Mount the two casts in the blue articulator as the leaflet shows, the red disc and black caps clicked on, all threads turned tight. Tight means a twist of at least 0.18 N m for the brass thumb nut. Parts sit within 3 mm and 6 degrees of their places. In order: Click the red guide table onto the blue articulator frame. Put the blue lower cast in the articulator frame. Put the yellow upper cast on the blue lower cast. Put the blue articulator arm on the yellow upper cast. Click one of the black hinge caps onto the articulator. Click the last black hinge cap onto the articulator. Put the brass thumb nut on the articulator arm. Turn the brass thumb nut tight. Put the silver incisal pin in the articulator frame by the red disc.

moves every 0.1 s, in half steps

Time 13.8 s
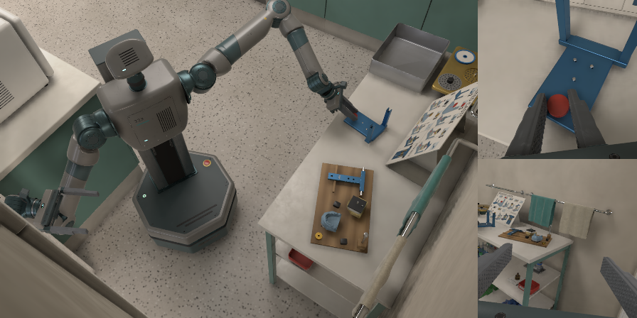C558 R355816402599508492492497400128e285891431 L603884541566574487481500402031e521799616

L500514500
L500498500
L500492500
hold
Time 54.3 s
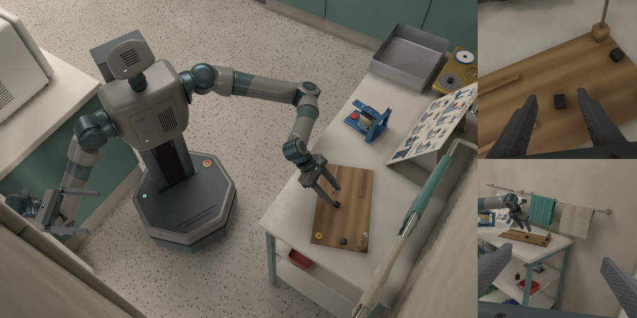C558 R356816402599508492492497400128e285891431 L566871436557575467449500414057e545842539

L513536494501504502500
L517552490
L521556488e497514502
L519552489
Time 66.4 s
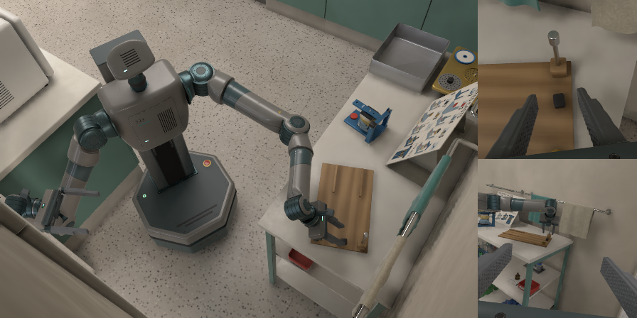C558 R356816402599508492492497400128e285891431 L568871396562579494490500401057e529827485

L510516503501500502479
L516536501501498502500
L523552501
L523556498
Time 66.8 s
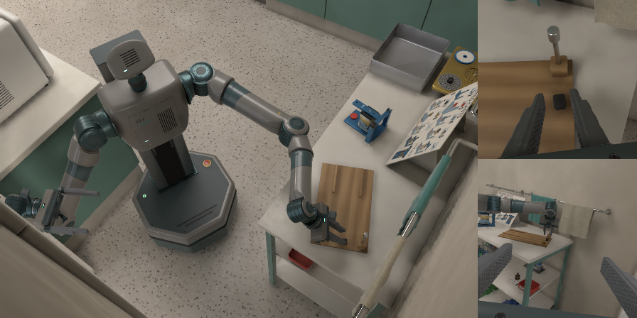C558 R356816402599508492492497400128e285891431 L570876396561579495491500400036e529829485

L522550499
L517544500
L511528502
hold
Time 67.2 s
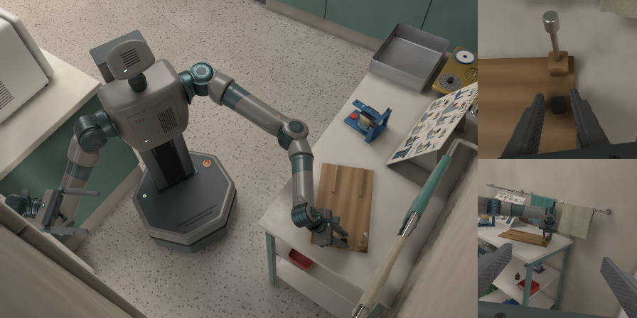C558 R356816402599508492492497400128e285891431 L573884396561579495491501400036e528833484

hold
hold
L500498503500500500464
hold
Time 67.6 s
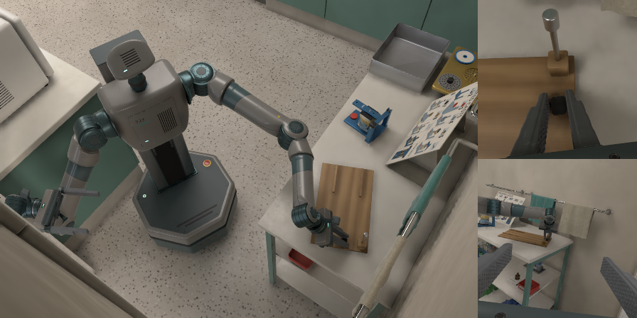C558 R356816402599508492492497400128e285891431 L573884396561579495491500400020e528833485

hold
hold
L500496503
L500480503
L502458506
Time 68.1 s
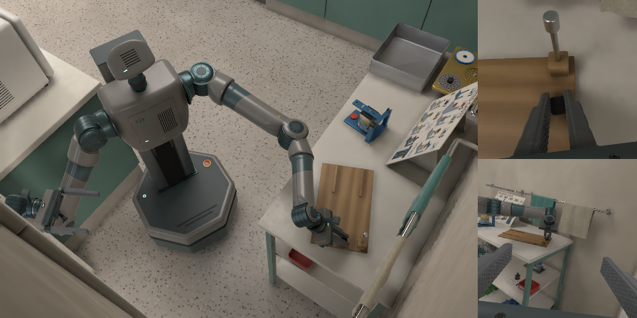C558 R356816402599508492492497400128e285891431 L573883396561579495491501400020e528833485

L508426519500502500500
L518402536500504500500
L533384560498508501500
L545378581498508501500
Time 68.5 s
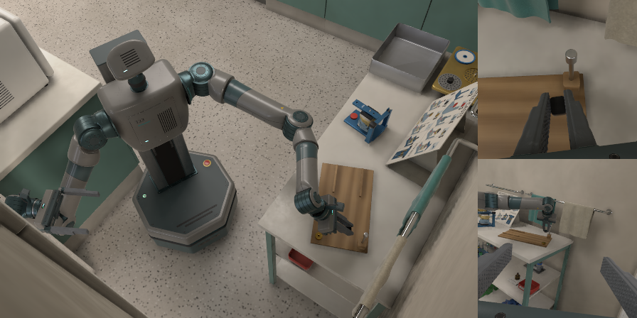C558 R356816402599508492492497400128e285891431 L577867402561579492488500401020e533826490

L557380597501510502500
L563382602501512502500
L569384603501512502500
L573386603501514502500
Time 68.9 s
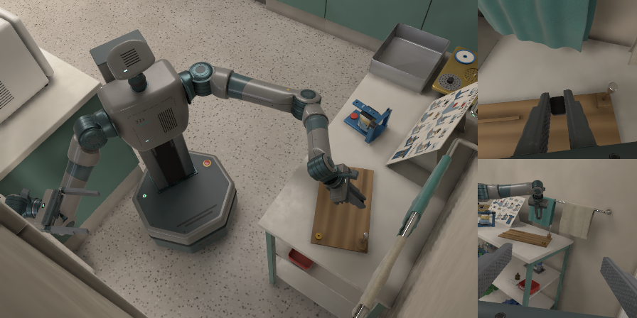C558 R356816402599508492492497400128e285891431 L588846419560579488481500402020e541817507

L577386598500514500500
L580384592500516500500
L583382586500516500500
L585382585500518500500
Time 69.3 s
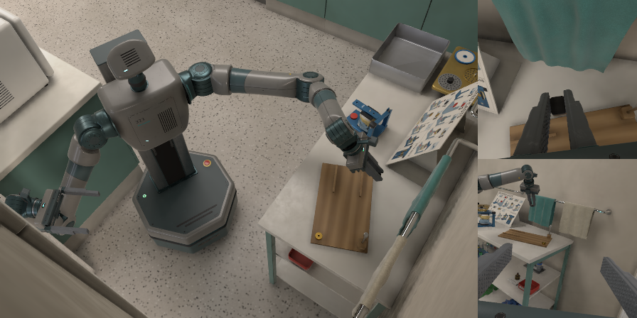C558 R356816402599508492492497400128e285891431 L601827435558580483471500404020e546809521

L585384585500518500500
L585386589500518500500
L584390595500518500500
L580398605499520498500
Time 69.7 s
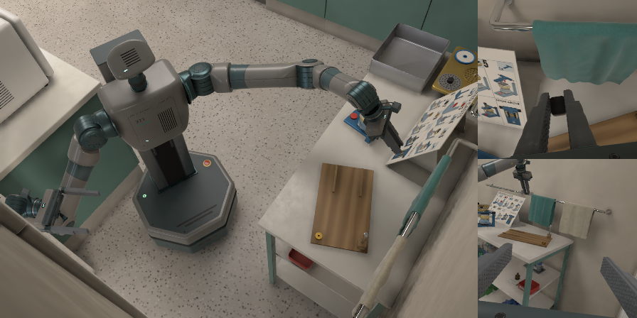C558 R356816402599508492492497400128e285891431 L616808450555580477461500408020e546800529

L575412619499520498500
L566430635499520498500
L557450646500520497500
L546468654500520497500
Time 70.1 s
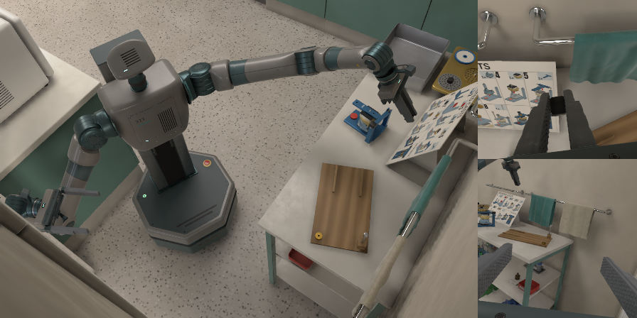C558 R356816402599508492492497400128e285891431 L627796473552580470449500414020e546794541

L536492658500518497500
L528514660499518498500
L521540657500518500500
L515562649500518500500
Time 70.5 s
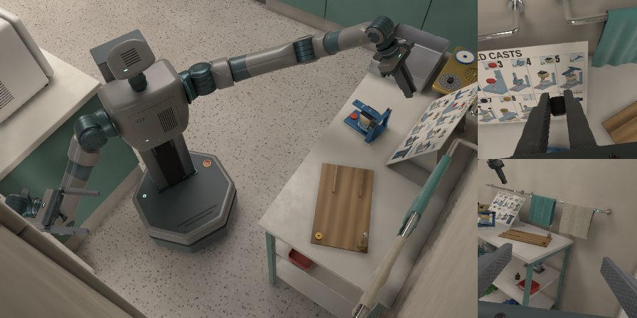C558 R356816402599508492492497400128e285891431 L632800500549579464440501420020e546799561

L510586635498518501500
L506608619498518501500
L502628596498516501500
L500640579499516498500
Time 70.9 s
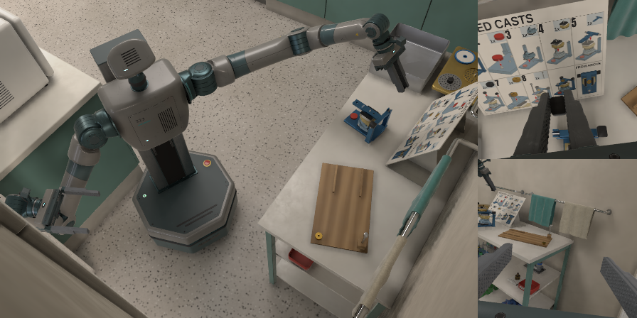C558 R356815402599508492492497400128e285891431 L634819520545579459433500426020e542809583

L496648557499514498500
L495646541500512500500
L495632523498508501500
L496610512498506501500e484510533
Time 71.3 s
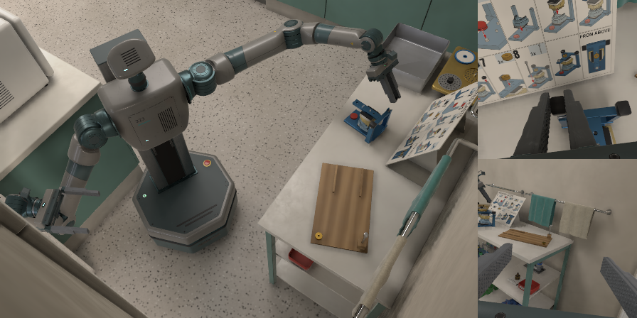C558 R356815402599508492492497400128e285891431 L634844526543579456428500431020e535812598

L497582507e491508519
L497556502e497506510
L497528502e499504506
hold
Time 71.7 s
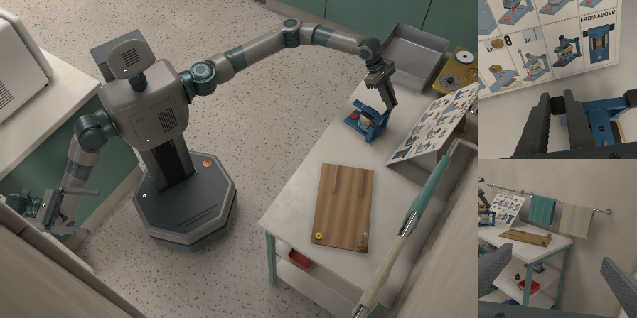C558 R356815402599508492492497400128e285891430 L634854527542579455427500431020e533813601

hold
hold
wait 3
L494496499
L493496497
